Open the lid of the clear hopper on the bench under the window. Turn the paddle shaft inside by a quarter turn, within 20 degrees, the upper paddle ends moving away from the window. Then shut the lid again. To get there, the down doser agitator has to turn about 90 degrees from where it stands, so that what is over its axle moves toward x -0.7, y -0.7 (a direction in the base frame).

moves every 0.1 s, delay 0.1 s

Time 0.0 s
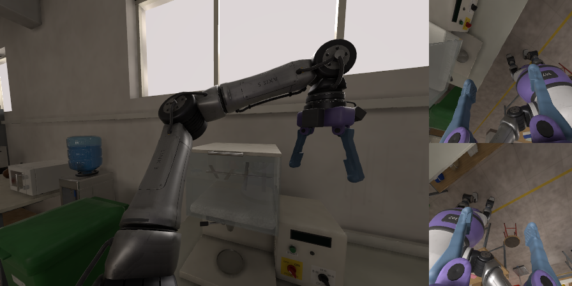C504 R610524207500600500542500409100e575493139 L556522325500600500542500409100e481491340

hold
R500497500 L500497500
R500490500e500491500 L500490500e500491500
R500482500e500482500 L500482500e500482500
R500478500e500478500 L500478500e500478500
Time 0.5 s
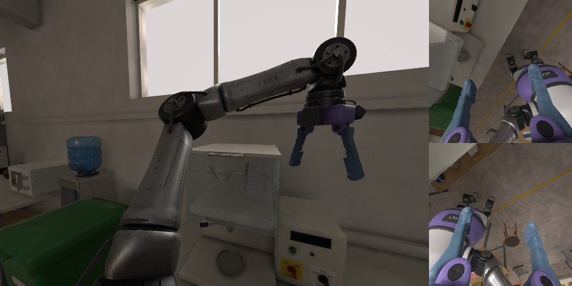C504 R610524207500600500542500409100e575494139 L556521325500600500542500409100e481492340

R500479500e500479500 L500479500e500479500
R500482500e500480499 L500483500e499480501
R500490500e500487499 L500490500e499487501
hold
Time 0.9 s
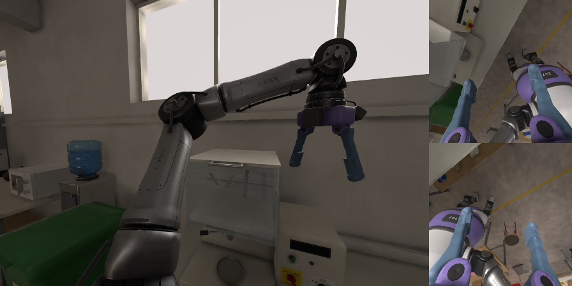C504 R610524207500600500542500409100e575494139 L556522325500600500542500409100e481491340

hold
hold
hold
L500500500500500500460
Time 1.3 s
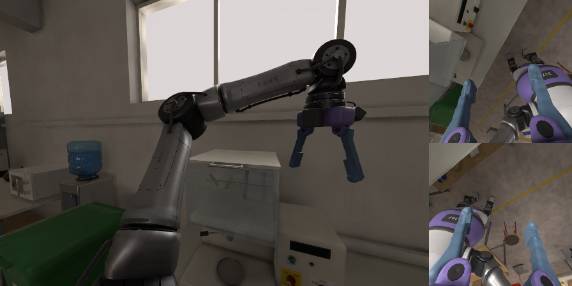C504 R610524207500600500542500409100e575493139 L556522325500600500542500409100e481491340

L498501502499498498460
L495501505498494496460e490509511
L488502511497489493461e482518521
L484503516496484489500e473528528
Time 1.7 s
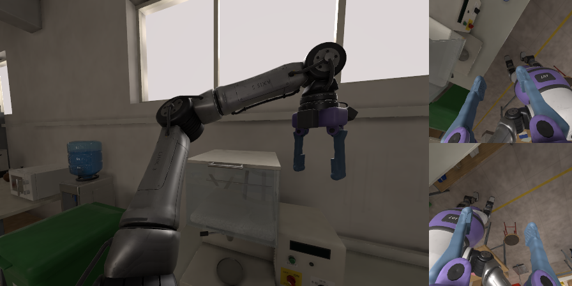C504 R610524207500600500542500409100e575493139 L554522327504600498547496412060e479492342

L480503520495480486500e468537532
L478503522495478484500e467545532
L477504523495477484500e469549528
L477504524494477484500e472551523
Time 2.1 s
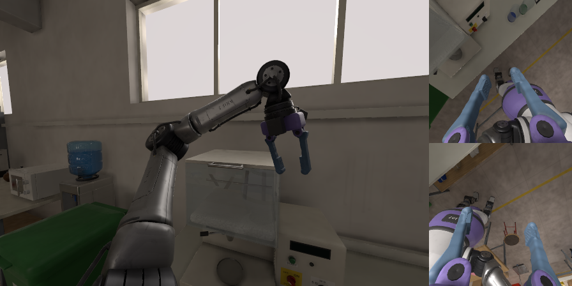C504 R610524207500600500542500409100e575493139 L545523335528596496569477431040e466508356

L477503524494477484500e474549517
L477503524494476484500e474546511
L477503524494476484500e475545507
L477503524494477484500e477544503
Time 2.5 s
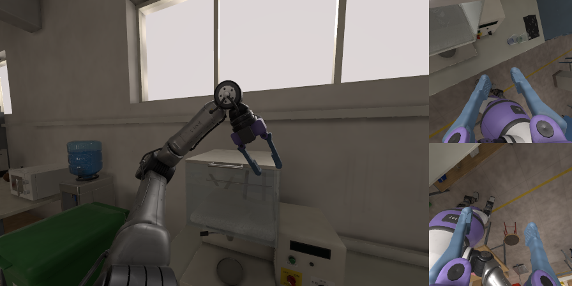C504 R610524207500600500542500409100e575493139 L535525346552585502580453462040e453530364

L477503525494477485500
L476503525494477485500
L476502524494477484500
R500500500 L476502524494477484500
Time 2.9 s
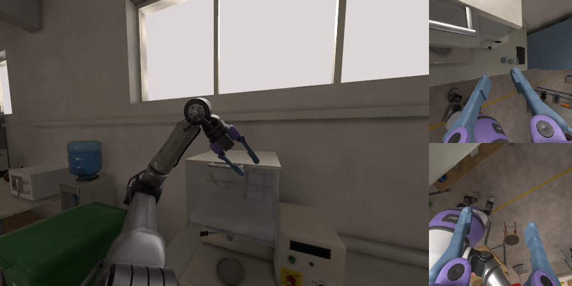C504 R610524207500600500542500409100e575493139 L525526357568571516573431496040e442549364

L476503525495477484500e479533488
L476503526495476484500e479531486
L475503525494476484500
L475502524494477484500
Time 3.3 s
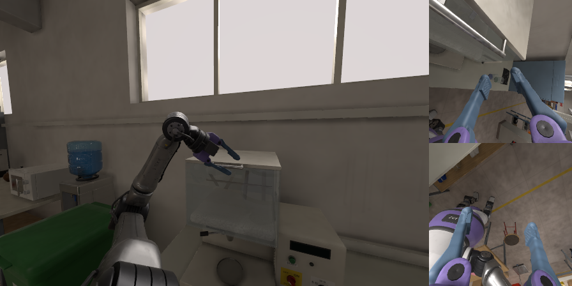C504 R610524207500600500542500409100e575493139 L514527369575555537549417525040e433564359

L477503523495480486500
L481503520496483488500
L487502513497487492500
L492501508498492495500
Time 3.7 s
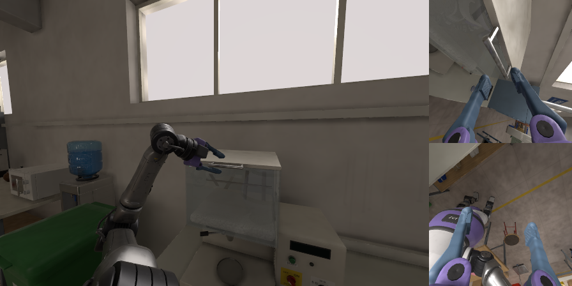C504 R610524207500600500542500409100e575493139 L504529378572543554521412542040e428575352

L496500504
L499500501500499499500
hold
hold
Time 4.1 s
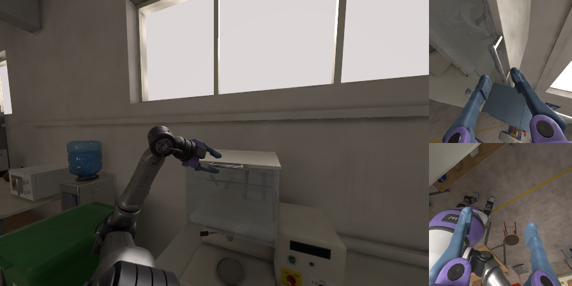C504 R610524207500600500542500409100e575493139 L503529379570541558516412544040e427577351

L506503503500500501491e503500502
L511506507e503500502
L514508510
L514509510500499500500
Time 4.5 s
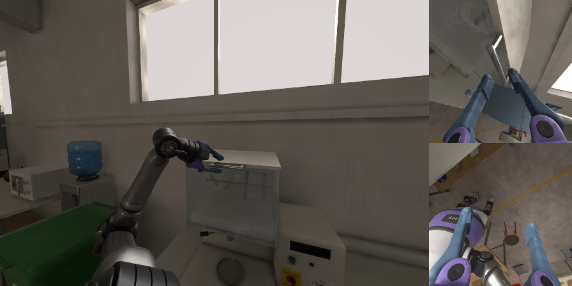C504 R610525207500600500542500409100e575493139 L506531381570542558517412544031e427577352

L511506507
L507503505
L504502502
L501501501
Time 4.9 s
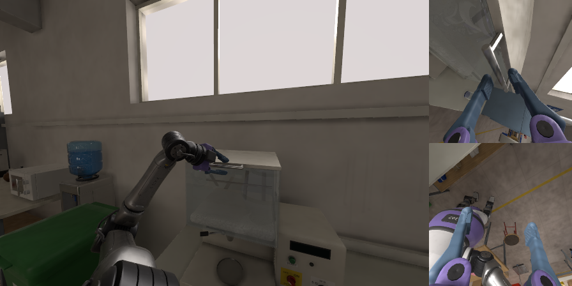C504 R610525207500600500542500409100e575493139 L510533384570542558516412544031e427576352

hold
hold
L500500500500500500469
hold
hold
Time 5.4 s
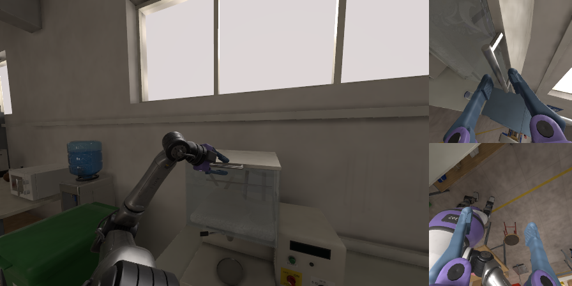C504 R610525207500600500542500409100e575493139 L511533385570542558516412544030e427576352

hold
L499499499
L499491499502500499500
L500479500504500498500
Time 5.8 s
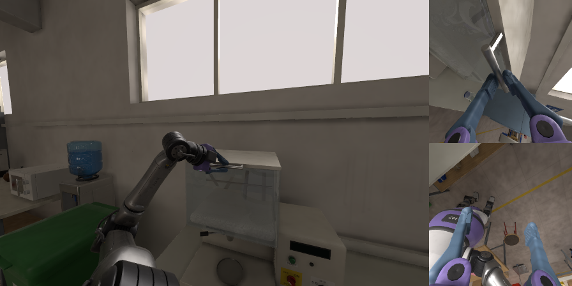C504 R610525207500600500542500409100e575493139 L511533385570542558516412544011e427576351

L500460501509499497500
L501449504511499496500e516475516
L502447507512499496500e517475516
L503446510513500496500
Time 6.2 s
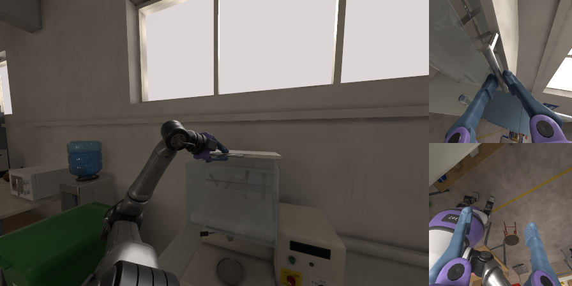C504 R610525207500600500542500409100e575493139 L511519385570534562513408536011e431568357

L504447512513499495500
L505448514513499495500
L506450517512499496500
L507451519512499495500
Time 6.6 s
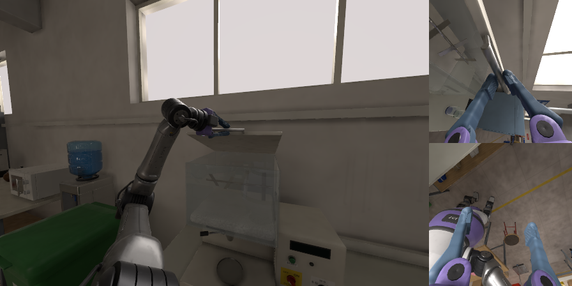C504 R610524207500600500542500409100e575493139 L513495390571519568508402520011e438556362

L508452522512499495500
L508453524512499496500
L509454526513499495500
L510456528513499495500e510482501
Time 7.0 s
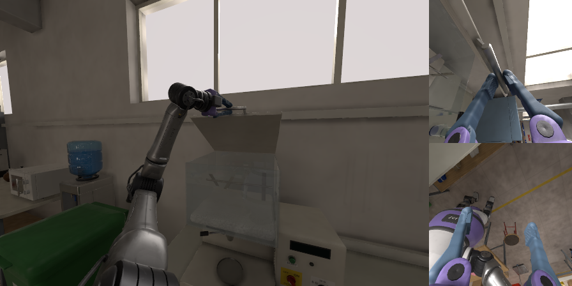C504 R610524207500600500542500409100e575493139 L516474400571505570502400505011e445545364

L510458530512499495500
L511459532512498495500
L512462534512497495500
L512464535512497495500
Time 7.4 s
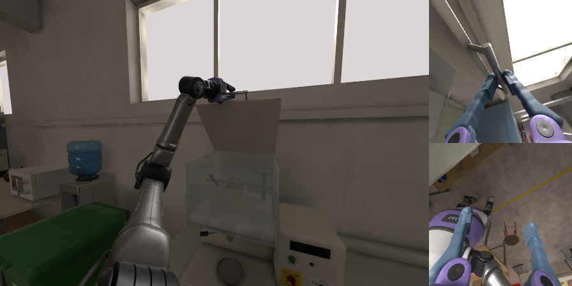C504 R610524207500600500542500409100e575493139 L521455413570488571496401488011e451535365

L513466537513496494500
L513467538512495494500
L513470539511494494500
L513472539511494493500
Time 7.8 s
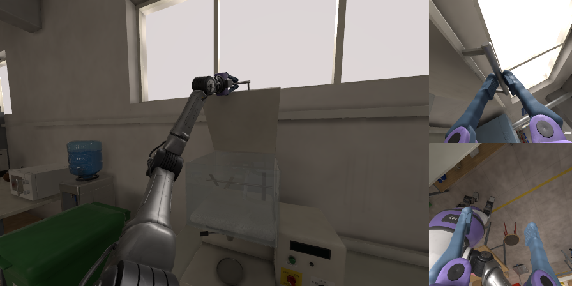C504 R610524207500600500542500409100e575493139 L527440429564471571489405471011e462526364

L512476536509494493500
L510481530508494494500
L506487520506496496500
L502491511503498497500
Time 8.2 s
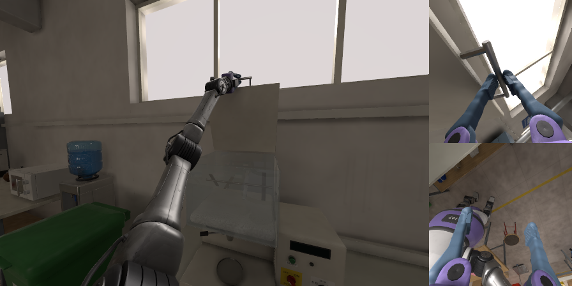C504 R610524207500600500542500409100e575493138 L533430445555456571485411457011e477515360

L500495504
L498497500501499499500
hold
hold
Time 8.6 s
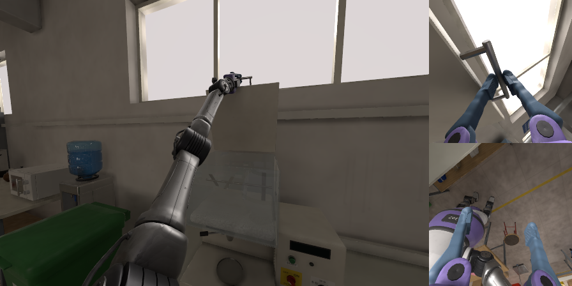C504 R610524207500600500542500409100e575493138 L534429449552454571484412455011e482511358

L498498498501500499513
hold
L498498498500500500500
hold
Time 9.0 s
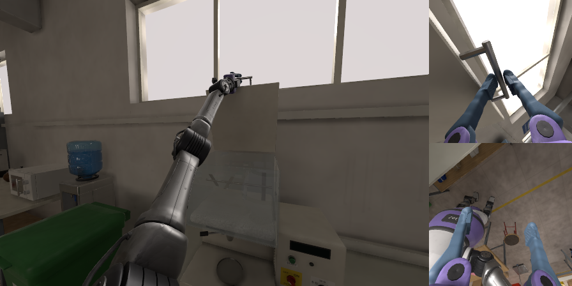C504 R610524207500600500542500409100e575493139 L534428449552453571483413454021e482512358

L500501499500500500500
L495505494
L489510486
L482517477
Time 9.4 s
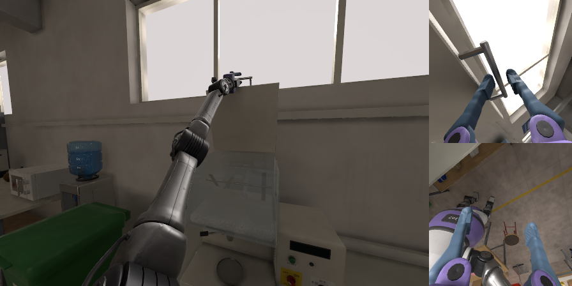C504 R610525207500600500542500409100e575493139 L533429447552453571483413454024e479514360

L479520471
L483517476
L490510484
L496505492
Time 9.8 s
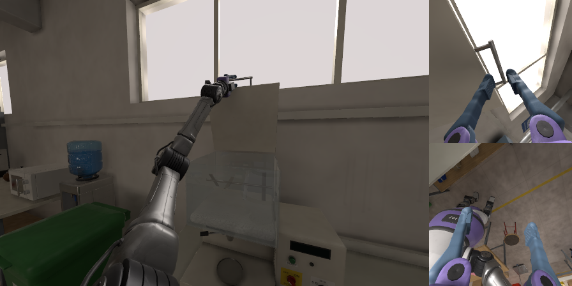C504 R610524207500600500542500409100e575493139 L525436437551453571483413454024e464528365

L499502497
hold
hold
hold
L502502501499501500500
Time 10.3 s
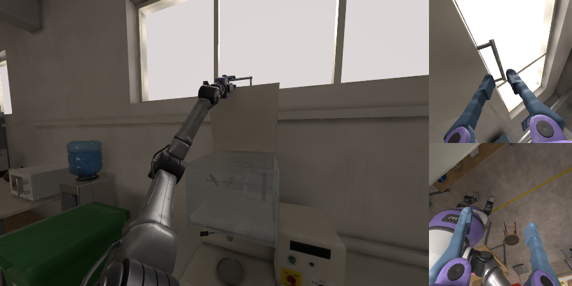C504 R610524207500600500542500409100e575493139 L524437435552453571483413454024e462530365

L507508505495502499500e499497499
L515518510489504498500e501496499
L522528513482506497500e504496499
L529539517476507496500e507496500
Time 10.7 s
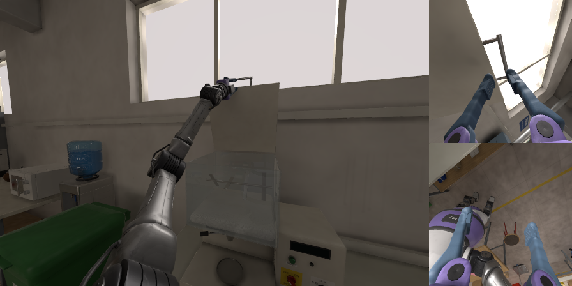C504 R610524207500600500542500409100e575493139 L527441437554458573480409462024e462529365

L532548519471507495500e509495500
L533558519466506494500e510494499
L531566517461503492500e511494499
L528572514458499492500e512493498
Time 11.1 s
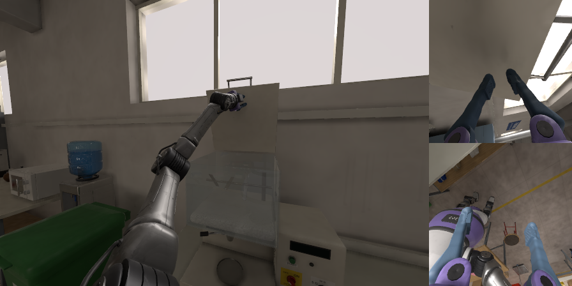C504 R610524207500600500542500409100e575493139 L541462445559487579471404506024e465527365

L523576509456495492500e513493498
L516578505455490491500e513493498
L509576500456486492500e514493498
L502572496459481493500e514494498
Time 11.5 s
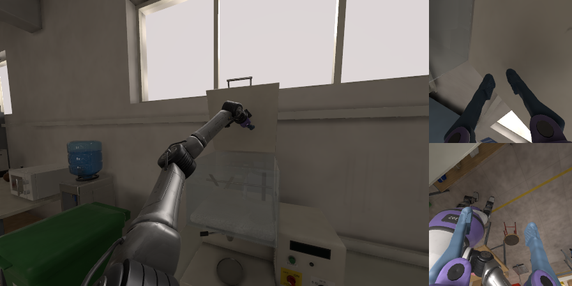C504 R610525207500600500542500409100e575493139 L551495449555532577457432559024e471524365

L496565491462478494500e514493498
L492557488465476495500e513494497
L488548487469475497500e513495497
L487540486474476499500e512495497
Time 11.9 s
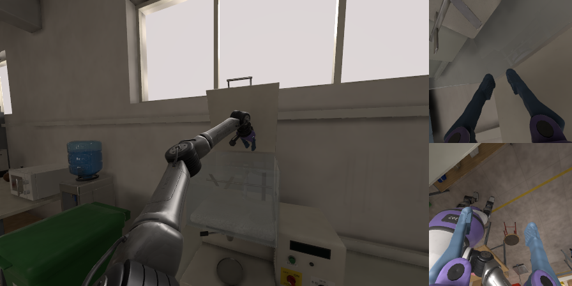C504 R610524207500600500542500409100e575493139 L550525446537569562430477568024e476522364

L487532486479477499500e510496498
L489523488483480500500e510497497
L490516490487485501500e508497498
L493511493492490501500e504498499
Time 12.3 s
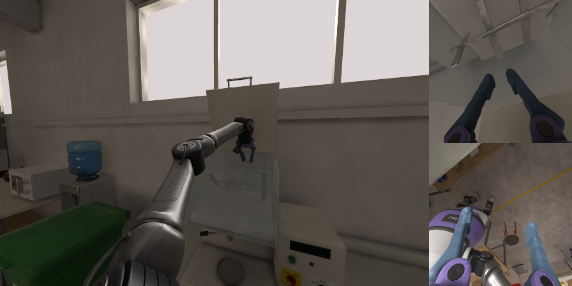C504 R610524207500600500542500409100e575493139 L544539440520587545410498544024e480520363

L496506496496494500500
hold
L500501500
hold
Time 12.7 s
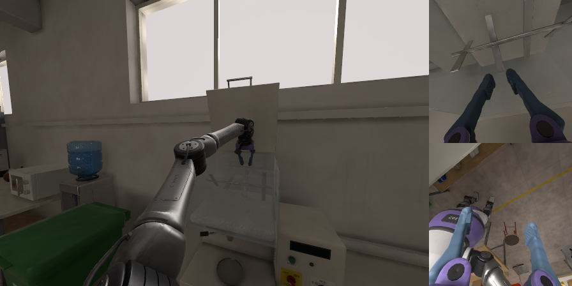C504 R610525207500600500542500409100e575493139 L542542438515591540406500534024e481520362

hold
L501506503500500500526
L503513506e504509504
L505521509e506513505
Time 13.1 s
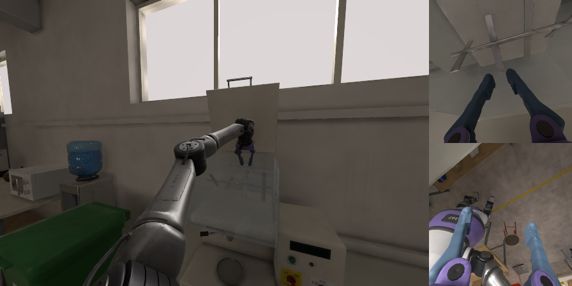C504 R610525207500600500542500409100e575493139 L543544439515590540406500535024e481520363

L505527512
L505527512
L505523510500501500500
L504516507
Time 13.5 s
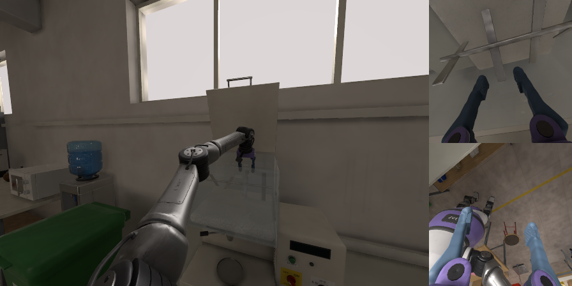C504 R610524207500600500542500409100e575493139 L545554443515591540406500534050e484526364

L503510504
L501505502
hold
hold
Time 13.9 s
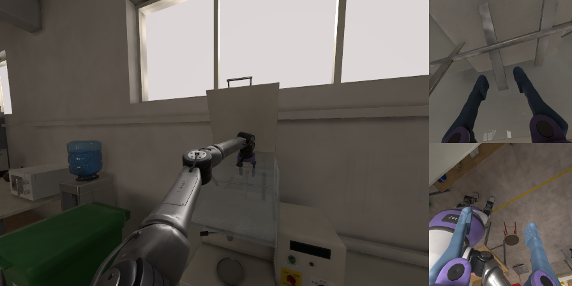C504 R610524207500600500542500409100e575493139 L546559445515591539406500535050e486528365

hold
L500499500500500500460
L500499500500500500460
L500500500500500500460
hold
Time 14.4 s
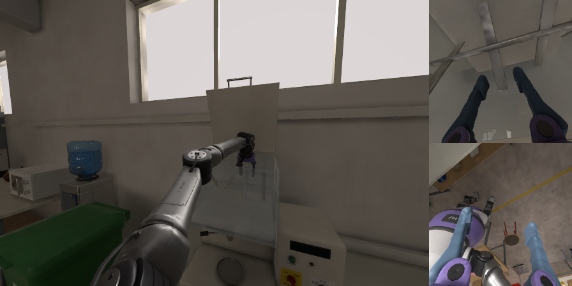C504 R610524207500600500542500409100e575493139 L546559445515591540406500535042e486528365

L500500500500500500469
hold
hold
L499498497
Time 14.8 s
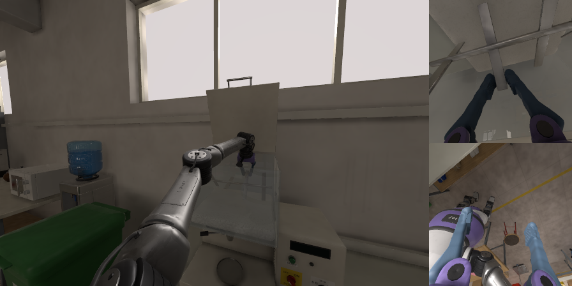C504 R610524207500600500542500409100e575493139 L546559445515591540406500535019e486528365

L498495493
L495492485
L493491479
L492494476
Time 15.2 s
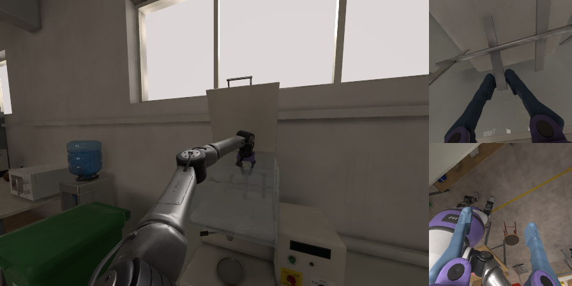C504 R610524207500600500542500409100e575493138 L544557442515590541406500535020e481527365

L492498477
L492503478
L493506478
L493509480
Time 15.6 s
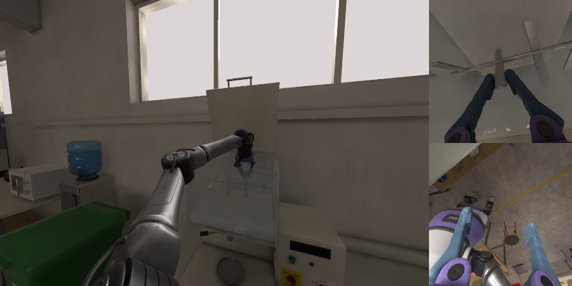C504 R610524207500600500542500409100e575493139 L541557432515590541406500535020e470529366

L494510483
L496508488
L497505492
L499502495
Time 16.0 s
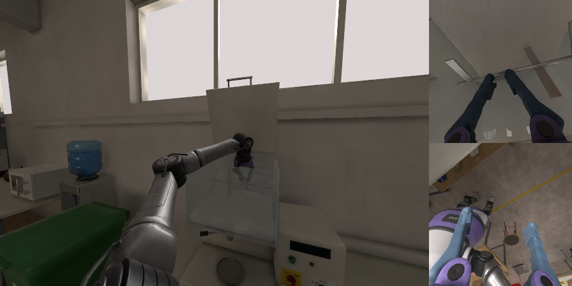C504 R610524207500600500542500409100e575493138 L539561426515590540406500535019e463533366

hold
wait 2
L500498498499500500536
hold
hold
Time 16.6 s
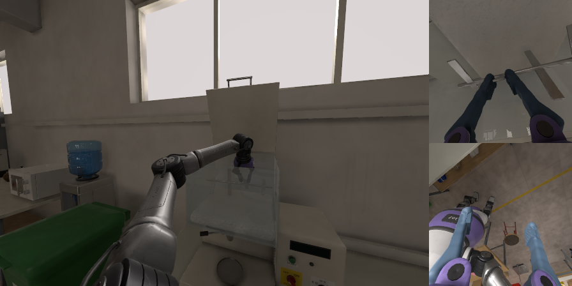C504 R610524207500600500542500409100e575493138 L538561426515590540406500535019e463533366

hold
L500499500500500500500
hold
hold
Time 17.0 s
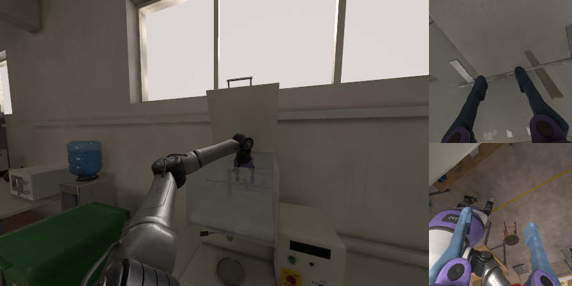C504 R610524207500600500542500409100e575493139 L539561425515591540406500535055e463533367

hold
hold
hold
L502497502501502500500
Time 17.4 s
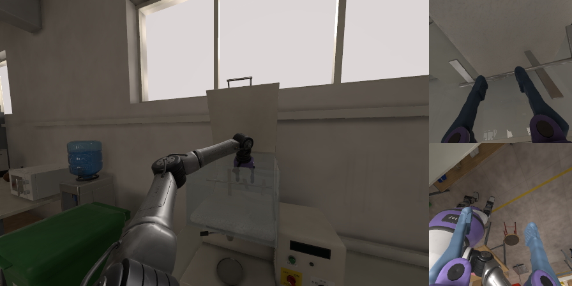C504 R610524207500600500542500409100e575493139 L539561425515591540406500535055e463533367

L505491505504505499500
L508483509507509498500e502502501
L510476512510512497500
L512470515514515497500
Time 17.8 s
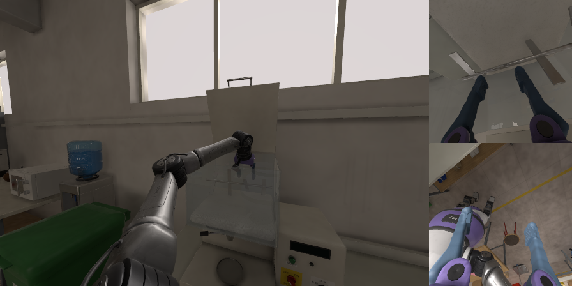C504 R610524207500600500542500409100e575493139 L541555428521587544410499544055e463533367

L514461517518518497500
L515453518521519498500
L514446518524520499500
L512440518528520501500
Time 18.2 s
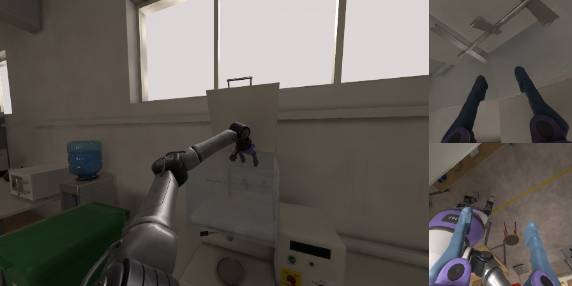C504 R610524207500600500542500409100e575493139 L547537436538571559425486565055e464532366

L509434517532519502500e502498500
L505429515534518503500e502499500
L500426513536515505500e502497499
L495424510538512506500
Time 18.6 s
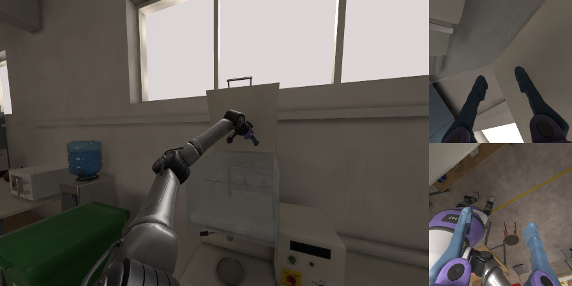C504 R610524207500600500542500409100e575493139 L551507443555541573447450568055e465530366

L491424506540509507500
L486426502540505508500
L481429500538501508500e501497499
L479435497536498508500e502499500
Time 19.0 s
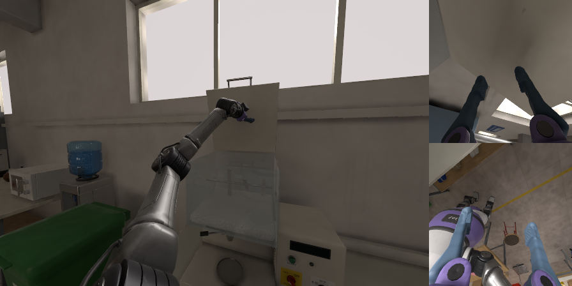C504 R610524207500600500542500409100e575493139 L546474445562502579461414532055e465527365

L478441496534495508500e502498500
L477447494531494508500e501497499
L477454493527493507500e500497499
L479461492523492505500e500498499
